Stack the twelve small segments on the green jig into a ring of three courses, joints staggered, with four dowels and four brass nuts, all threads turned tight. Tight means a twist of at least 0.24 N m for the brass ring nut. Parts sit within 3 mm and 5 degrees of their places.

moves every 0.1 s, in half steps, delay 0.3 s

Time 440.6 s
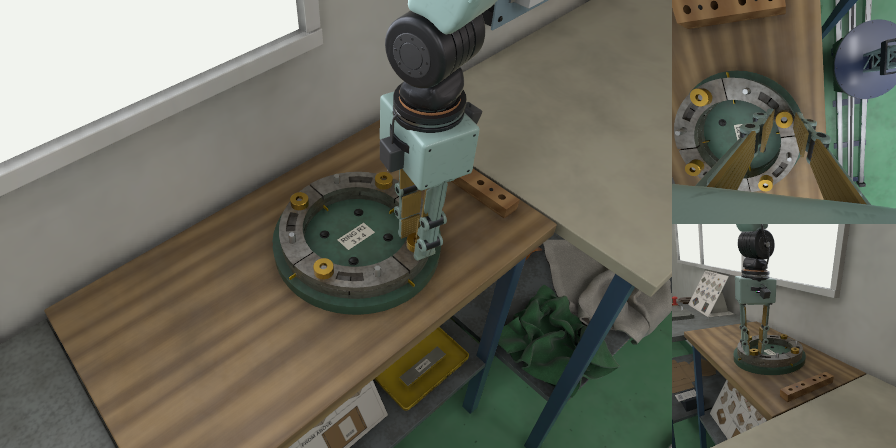C548 R526669398500600500553500415039e561476366

hold
hold
R500500500500502500484
hold
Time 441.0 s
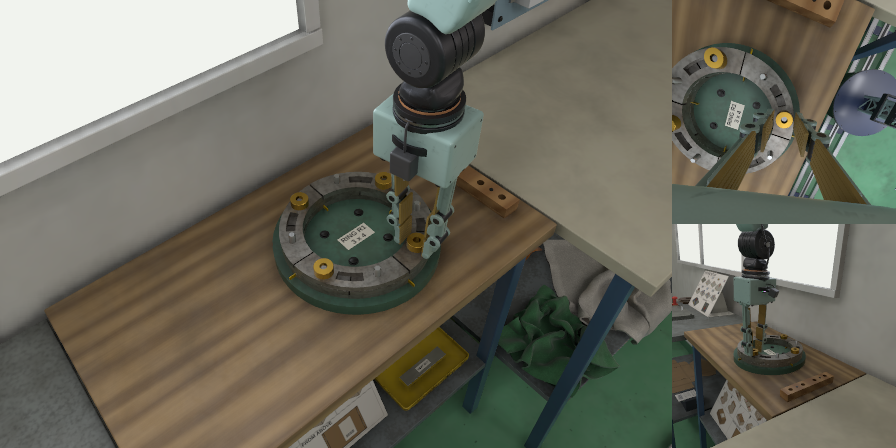C548 R526669398500600500579500439039e561477366

hold
hold
hold
hold
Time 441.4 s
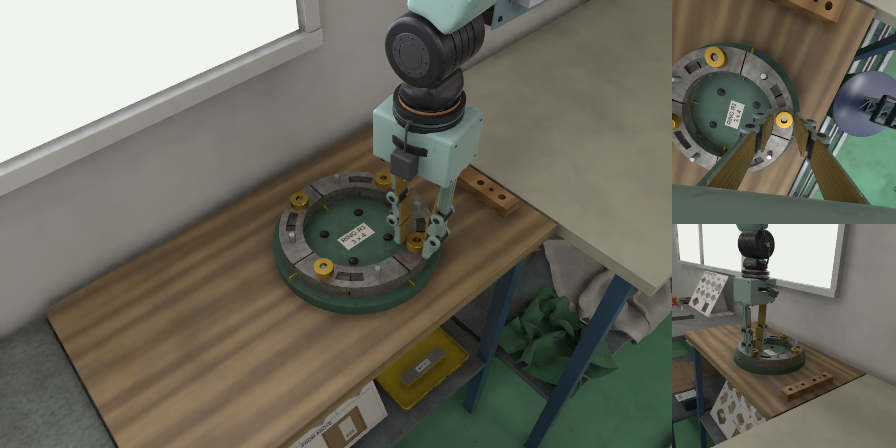C548 R526669398500600500579500438033e561477366

R500500500500504500500
R500500500500522500500
R500500500500546500500
R500500500500564500500
